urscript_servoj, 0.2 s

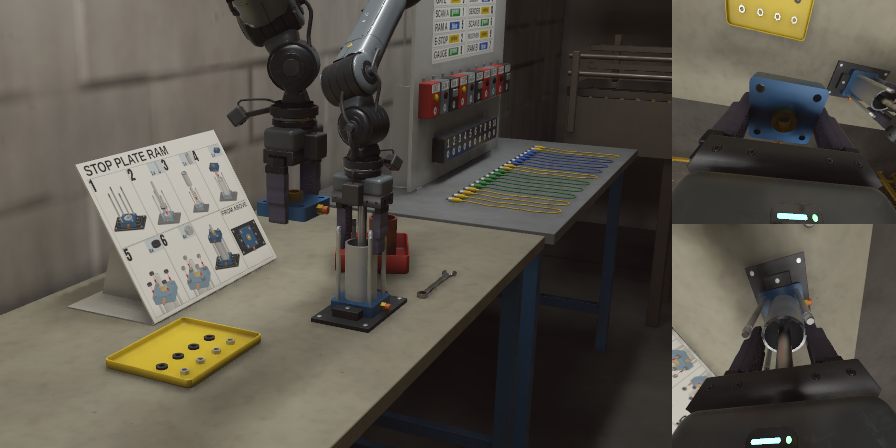R joints 65 2 -124 85 -54 -22 86, 304 -2 127, 0 0 -100, -100 5 0, 56. L joints 81 48 -125 122 -56 -25 -23, 303 238 245, 0 0 -100, -1 -100 0, 82. Torso joints 712. Base. Camera -311 1336 564, 43 -86 -26, -89 -45 1
servoj([1.1365, 0.0431, -2.1596, 1.4920, -0.9347, -0.3890, 1.5062]) # right
rq_move(104) # right
servoj([1.4223, 0.8443, -2.1776, 2.1216, -0.9764, -0.4426, -0.4040]) # left
rq_move(34) # left
set_torso([0.712])
set_base([0.000, 0.000, 0.0000])

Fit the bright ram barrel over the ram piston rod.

servoj([1.1531, 0.0304, -2.1786, 1.4957, -0.9247, -0.3742, 1.4112]) # right
rq_move(134) # right
servoj([1.4238, 0.8452, -2.1772, 2.1225, -0.9780, -0.4416, -0.4038]) # left
rq_move(65) # left
set_base([0.000, 0.000, -0.0002])
